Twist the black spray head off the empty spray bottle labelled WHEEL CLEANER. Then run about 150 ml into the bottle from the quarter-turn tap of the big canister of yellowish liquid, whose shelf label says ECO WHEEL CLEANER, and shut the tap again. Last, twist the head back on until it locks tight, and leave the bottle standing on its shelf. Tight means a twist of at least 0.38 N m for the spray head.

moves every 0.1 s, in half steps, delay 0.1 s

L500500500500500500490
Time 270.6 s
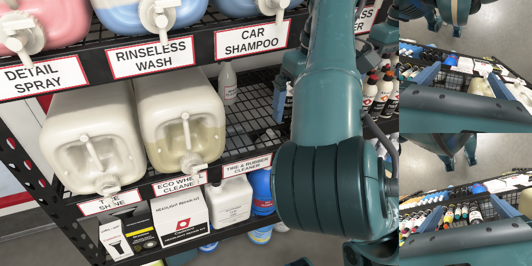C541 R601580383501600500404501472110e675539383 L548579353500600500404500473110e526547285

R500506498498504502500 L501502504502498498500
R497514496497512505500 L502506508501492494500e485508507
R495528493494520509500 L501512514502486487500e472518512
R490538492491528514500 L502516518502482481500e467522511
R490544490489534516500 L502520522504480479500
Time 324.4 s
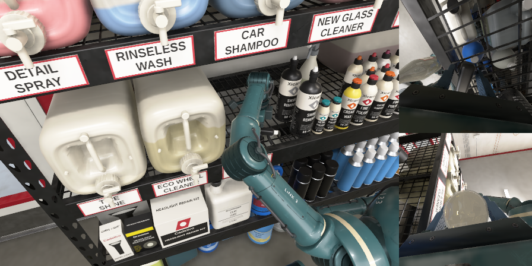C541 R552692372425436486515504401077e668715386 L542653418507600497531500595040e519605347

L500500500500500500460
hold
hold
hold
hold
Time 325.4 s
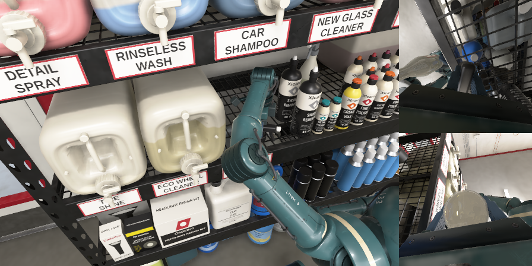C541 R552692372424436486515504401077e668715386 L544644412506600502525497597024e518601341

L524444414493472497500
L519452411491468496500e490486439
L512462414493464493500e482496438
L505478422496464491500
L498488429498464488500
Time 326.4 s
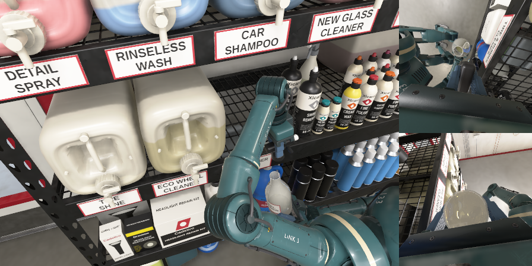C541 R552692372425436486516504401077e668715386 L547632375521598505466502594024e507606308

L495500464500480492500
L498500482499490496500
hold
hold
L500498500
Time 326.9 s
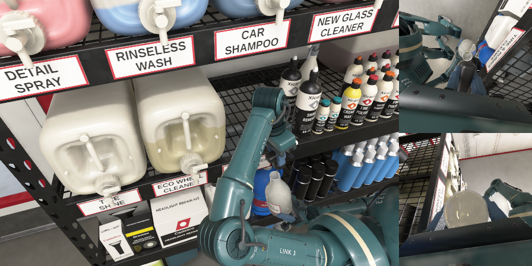C541 R552692372425436486515504401077e668715386 L546632370524597507457504590024e505610303

hold
hold
L496510499
L493524497
L489538496
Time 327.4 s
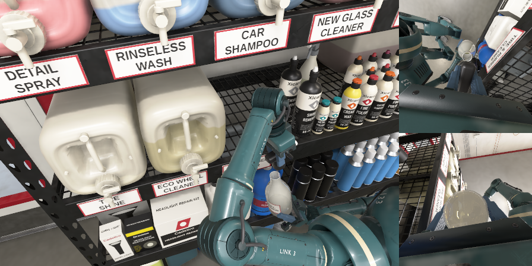C541 R552692372425436486515504401077e668715386 L545634369524597507457504590024e504611303

L487544496
L491540498
L500530500
L504524501
L504522501500498500500
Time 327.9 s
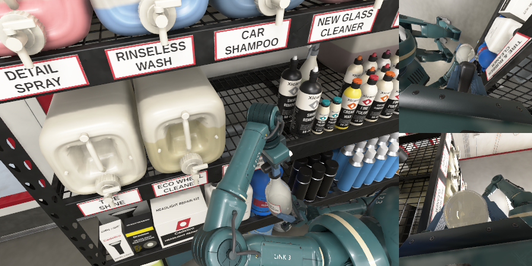C541 R552692372425436486515504401077e668715386 L544643369524597507457504590024e501616301

L504518501
L504512501500500500500
L502506502498502498500
L500502502496502499500
L500500500495500503500
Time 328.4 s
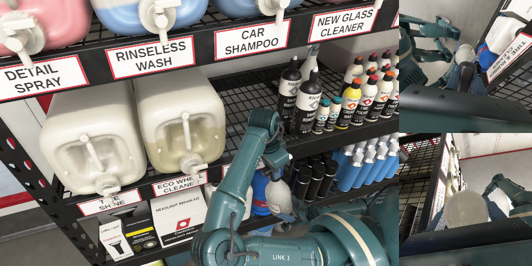C541 R552692372424436487515503401077e668715386 L545646370524597507457504590024e501617301

L502500498497500507500e501494506
L499502496501500506500
L497502496504498501500
L498502498504500497500
L498500500501500494500
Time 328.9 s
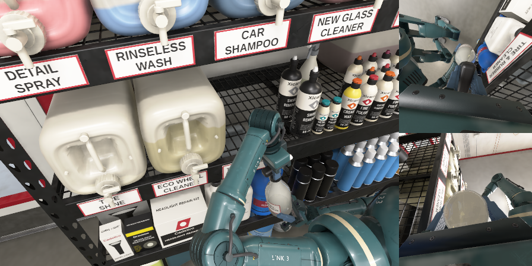C541 R552692372424436486515504401077e668715386 L545646369524597508457503590024e500619301

L500500502497500496500
L502500502498500500500
hold
L502500500498500500500
L500500500
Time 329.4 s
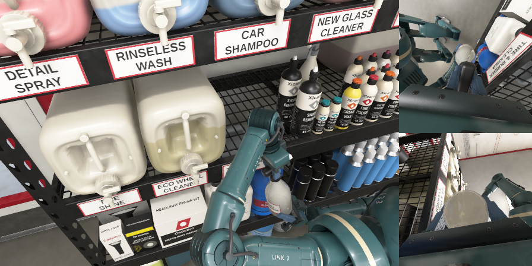C541 R552692372424436486515503401077e668715386 L545646369524597508457504590024e500618301

hold
L500500500500508500500
L500500500509542504500
L500502498518580507500
L500502498524602508500
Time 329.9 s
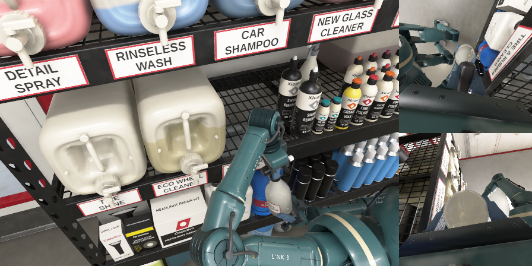C541 R552692372425436486515503401077e668715386 L545646369523597508484496599024e500619302

L502502498524606508500e492516512
L502502500522608508500
L502502498520606508500
L501500496520606508500
L501502496520606508500e494510511
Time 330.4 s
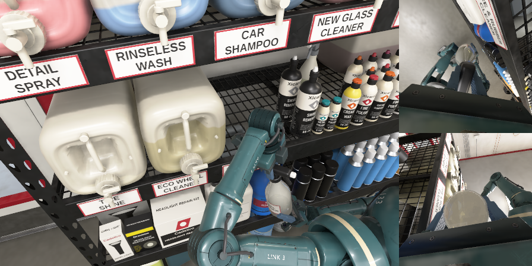C541 R552692371424436485515504401077e668715386 L545646370523597509570477567024e498622304

L500502498520606508500
L500502498520608508500
L499502496520606508500
L499502496520608508500
L499502496520608510500e496508513
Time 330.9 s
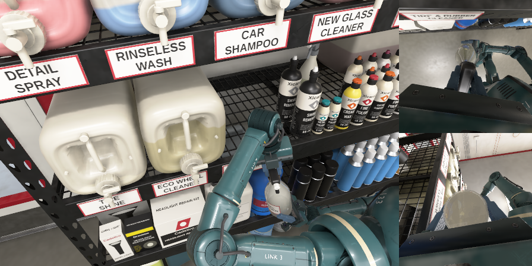C541 R552692371424437485515504401077e668715386 L545646370524597509595478477024e497624306

L499502496520606510500
L499502496520606510500
L500500498522608510500
L500502498522606510500
L500502498522606510500e496508511
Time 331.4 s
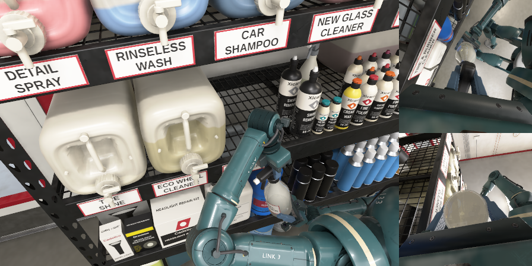C541 R552692372424437486515504401077e668715386 L545646370524597509536499407024e496626307

L500502498522606510500
L500502498520606510500
L500502498520606510500
L500502498520606510500
L500502498520608510500e496506511
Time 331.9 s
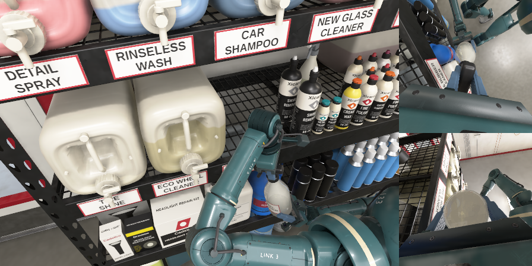C541 R552692372424436487515503401077e668715386 L545647370524597509446521418024e496628309

L500502498518598509500
L500502498511566506500
L500500498503530504500
hold
hold
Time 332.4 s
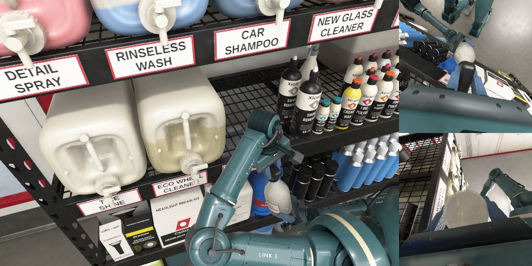C541 R552692372424436488513503401077e668715385 L545647370524597509416525452024e495629310

L502500498498506502540
L502500498498506502540
L500500500498504502540
L500500500498502500540
L500500500500500500540
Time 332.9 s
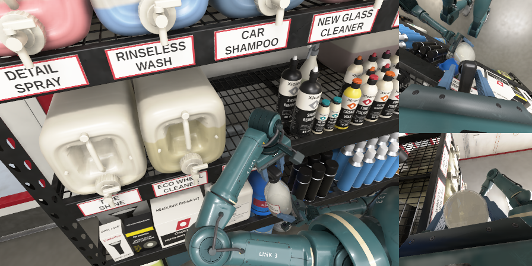C541 R552692372425436486516504401077e668714386 L545647369523597507415524454055e495629310

L500500500500500500540
L500500500500500500540
L500500500500500500537
hold
hold
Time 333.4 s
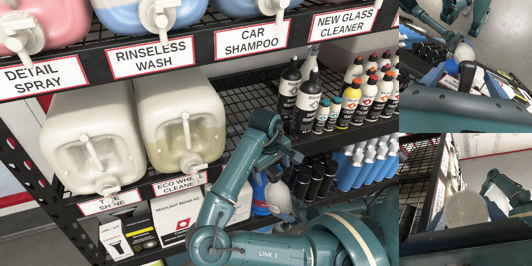C541 R552692372424436486515504401077e668715386 L545647369523597508415524454100e495629310

hold
hold
L500496500
L495476497498492498500
L489454494495484497500
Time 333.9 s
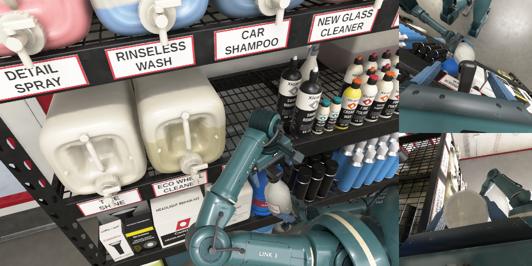C541 R552692372424436486515504401077e668715386 L544645369524597507416524452110e495628310

L482438493493474495500
L480436492490468492500
L482462489489466486500
L484492489488468480500
L484512489487470476500
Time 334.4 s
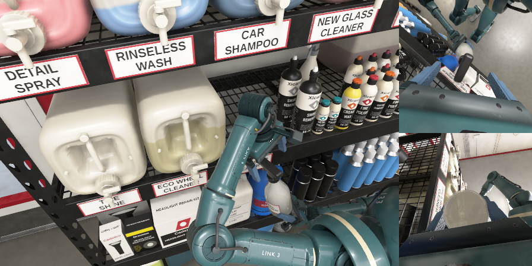C541 R552692372424436486515504401077e668715386 L540634367532595506434527430110e496626309

L486514489487470476500
L487514488487470476500
L486514491487470476500
L486514491489470476500
L486514491489470476500
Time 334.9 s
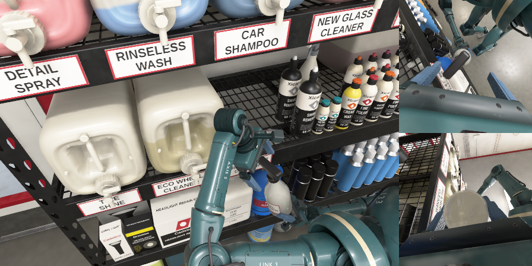C541 R552692372424436486515504401077e668715386 L536638364550586507462529412110e494635302

L486512491487470476500
L486512493487472476500
L486512493487472478500
L484512491487470478500
L484512491487470476500
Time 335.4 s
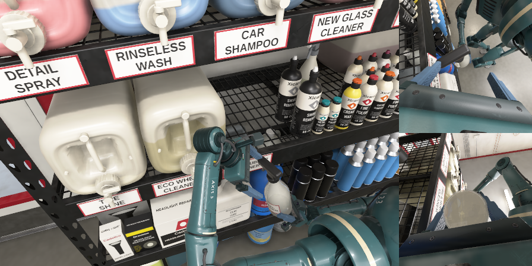C541 R552692372424436486515504401077e668715386 L532641362564575514494523403110e494646295

L484514493489470476500
L484514493489470476500
L484512493487470476500
L484510493487472478500
L483512495487470478500e512534469
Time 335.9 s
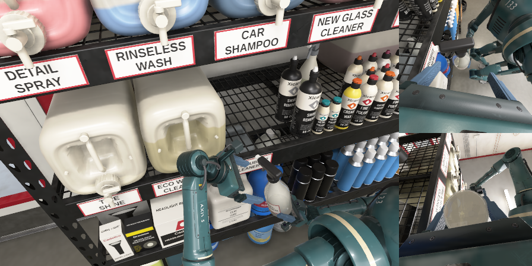C541 R552692372424436486515504401077e668715386 L528644360574562525524510403110e496657288

L485516495491470475500
L489522496492474471500
L500532502498480468500
L512542508503484465500
L522550510509490464500
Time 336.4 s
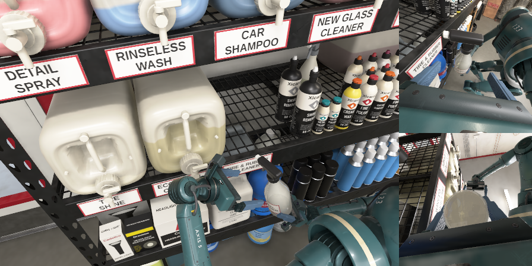C541 R552692372424436486515504401077e668715386 L527651360582542539545497411110e502669279

L529554513515496464500
L531558514519498464500e538548466
L531556514519498464500
L531556512517498464500
L531556514520498466500
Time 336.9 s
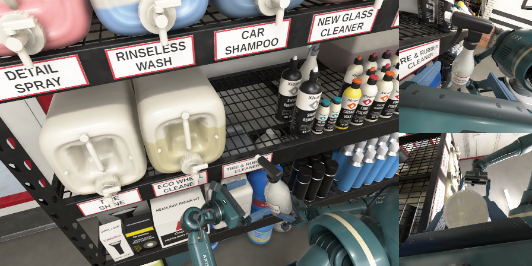C541 R552692372424436486515504401077e668715386 L535666363589508546546495411110e511682271

L527558513520498466500
L527554513518498466500
L522546510513500471500e529542502
L516534507510500480500e521530504
L509518502506500491500
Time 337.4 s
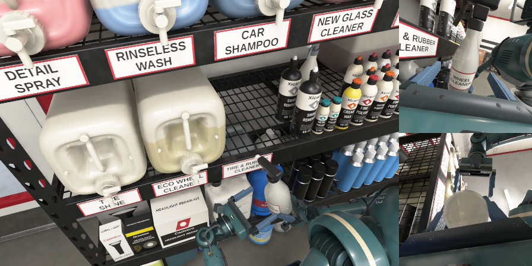C541 R552692372424436486515504401077e668715386 L541678366586477546546495411110e520694271

L502506502
hold
hold
L511498504
L522498510
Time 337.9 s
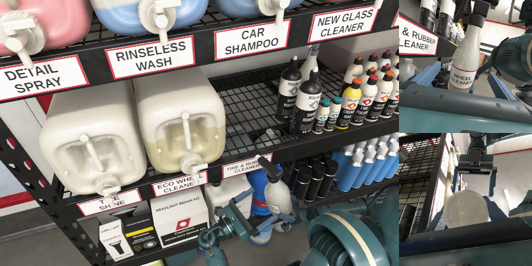C541 R552692372424436486515504401077e668715386 L542679367586476546546496411110e520695271

L534496518
L543494522
L548494525
L548494525
L539496521e492502510
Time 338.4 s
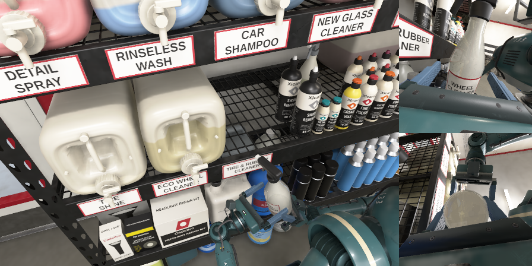C541 R552692372424436486515504401077e668715386 L553678372586476545546496411110e520697274

L529496515
L516498507
hold
hold
hold
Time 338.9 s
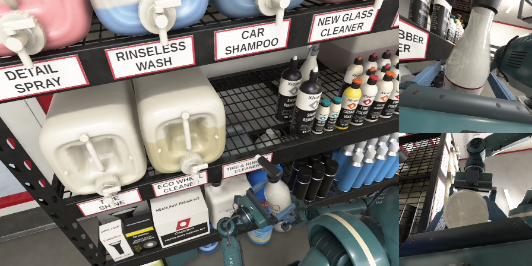C541 R552692372424436486515504401077e668715386 L557677374586476545546496411110e519697275

L500500500500500500460
L500500500500500500460
L500500500500500500460
L500500500500500500460
L500500500500500500460
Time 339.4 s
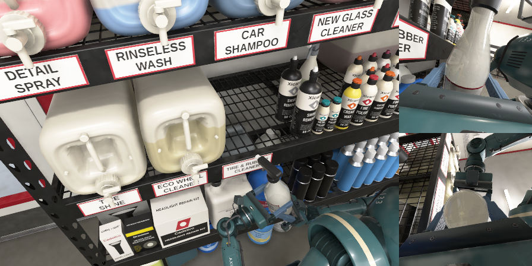C541 R552692372424436486515504401077e668715386 L557677374586476545546496411081e519697275

L500500500500500500490
L500500500500500500490
L500500500500500500490
hold
hold
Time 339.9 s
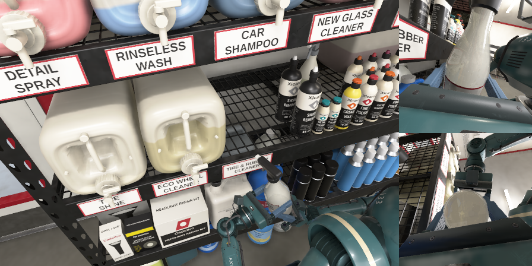C541 R552692372424436486515504401077e668715386 L557677374586476545546496411081e519697275

hold
hold
R500498500500500500533
hold
hold
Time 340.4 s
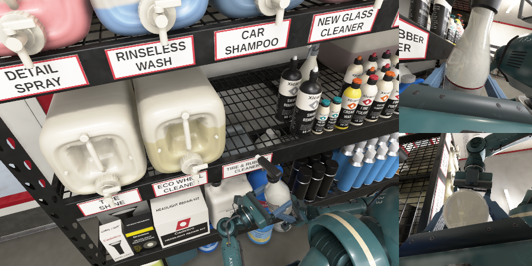C541 R552691372425436486515504401091e668715386 L557677374586476546546496411081e519697275

R500502500
hold
hold
hold
hold
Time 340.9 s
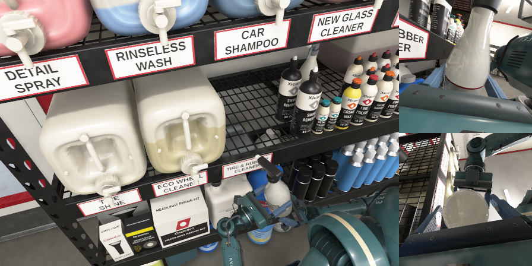C541 R552691372424436486515504401110e668715386 L557677374586476546546496411081e519697275

L498488500
L493466497
L487438498498498500500
L486410503498494502500
L490396512497488507500e464456505
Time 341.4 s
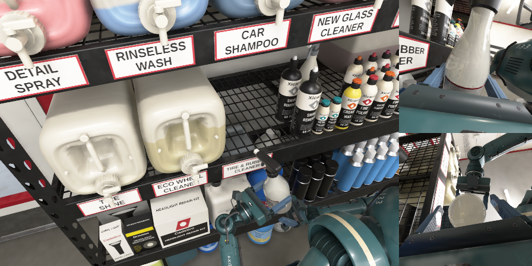C541 R552692372424436486515504401110e668715386 L555666375585477547548495412081e516694276

L501394526494480513500
R509500502 L507396537491474518500
R524502508 L508396541489470518500
R543504512 L503406548491468516500
R562506516 L499418559493466514500
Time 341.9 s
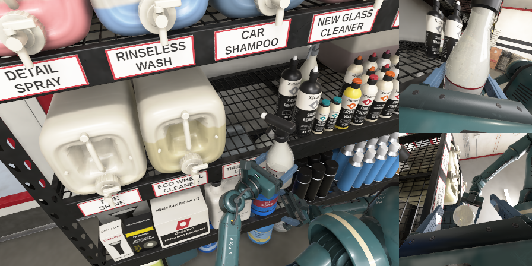C541 R557692373424436486515504401110e673715387 L555639384574494567567497425081e502674281

R571508521 L494438575494464511500
R571506521 L488464586495462507500
R562504516e556486515 L482484585498466502500
R543504512e537488511 L483494569500472500500
R524502508 L484500554500478500500
